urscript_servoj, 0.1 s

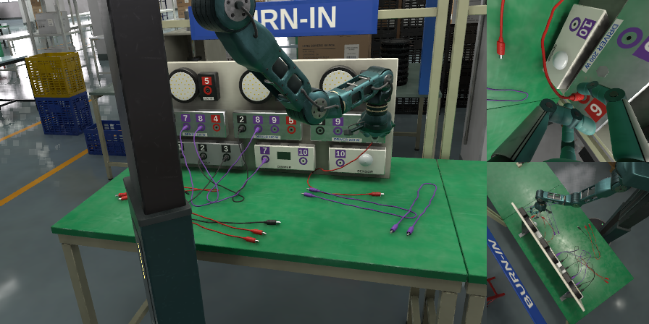R joints -12 35 67 3 -100 -40, 624 184 181, 42 55 -72, 44 57 69, 38, tips 0 30 106, 22 13 152, -22 13 152. Torso joints 800. Base. Camera -232 -895 676, 32 87 -39, 93 -37 -7
servoj([-0.2022, 0.6121, 1.1756, 0.0440, -1.7390, -0.7012])
rq_move(190)
set_thumb([0.000, 0.030, 0.106])
set_index([0.022, 0.013, 0.152])
set_middle([-0.022, 0.013, 0.152])
set_torso([0.800])
set_base([0.000, 0.000, 0.0000])

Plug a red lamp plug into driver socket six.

servoj([-0.1848, 0.5637, 1.2491, 0.0551, -1.7478, -0.7071])
set_index([0.023, 0.013, 0.151])
set_middle([-0.023, 0.013, 0.152])
set_base([0.000, 0.000, -0.0001])
